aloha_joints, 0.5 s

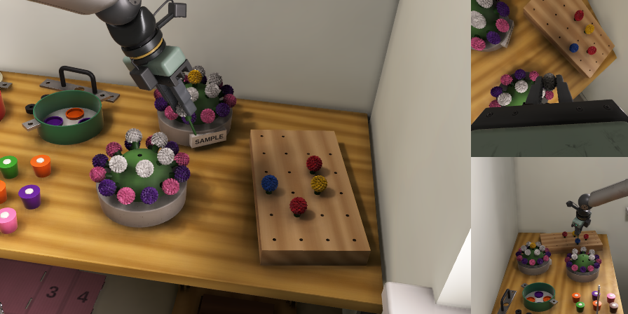R joints -39 32 -56 103 3 45 19, 558 -121 215, 13 -42 -90, -53 -79 30, 23. Torso joints 536. Camera -218 -307 736, 78 9 -62, 14 -99 4
[-0.680, 0.550, -0.978, 1.804, 0.060, 0.786, 0.326, 0.21, 0.536]

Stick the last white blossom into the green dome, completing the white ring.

[-1.026, 0.684, -1.064, 1.855, -0.041, 0.826, 0.568, 0.18, 0.537]
